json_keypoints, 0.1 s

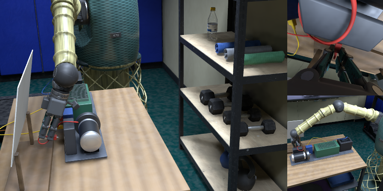R 958 -450 889, -5 -38 -92, 99 -10 -1, 15. Base. Camera 2350 -498 1530, -90 27 -35, 30 95 -3
{"arm": {"points": [963.8, -404.6, 1000.0, 940.6, -448.4, 889.3, 975.7, -452.0, 889.0]}, "base": [0.0, 0.0, 0.000]}

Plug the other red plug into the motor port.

{"arm": {"points": [963.8, -406.0, 994.7, 945.7, -449.4, 883.6, 971.1, -452.0, 883.4]}, "base": [-0.1, 0.0, 0.000]}
